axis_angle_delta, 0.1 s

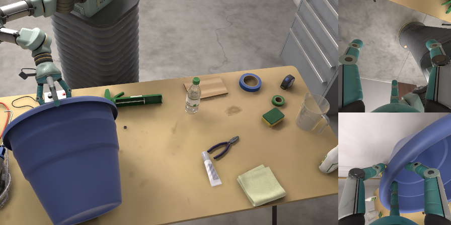R 395 -633 407, 74 -49 -47, -39 26 -88, 53, tips 0 -33 147, 30 18 147, -30 18 147. L 338 218 484, 0 0 -100, 0 -100 0, 142, tips 0 82 147, 71 -41 147, -71 -41 147. Camera 1116 -1144 1421, -30 55 -78, 83 55 6

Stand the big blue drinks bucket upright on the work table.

right position: 2.6 -1.7 -1.7; rotation: -0.50 0.57 -0.65 0.7; gripper: 3.3; thumb: 0.0 0.8 0.0; index: -1.1 -0.6 0.0; middle: 1.1 -0.6 0.0
left position: -0.1 0.0 0.0; rotation: -0.63 -0.67 -0.40 0.1
